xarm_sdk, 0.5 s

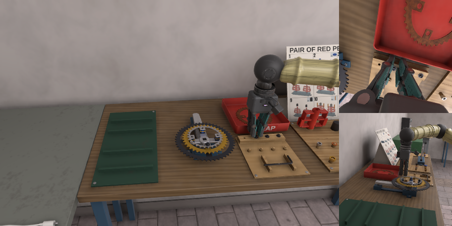R 695 -232 45, 0 0 -100, -19 -98 0, 15. Camera 119 229 558, 81 -20 -55, -25 -97 -2
arm.set_servo_cartesian([694.7, -231.7, 44.7, 179.9, 0.2, -10.7])
arm.set_gripper_position(111)

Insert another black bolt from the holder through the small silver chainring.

arm.set_servo_cartesian([693.9, -231.8, 38.6, 179.9, 0.1, -10.7])
arm.set_gripper_position(0)
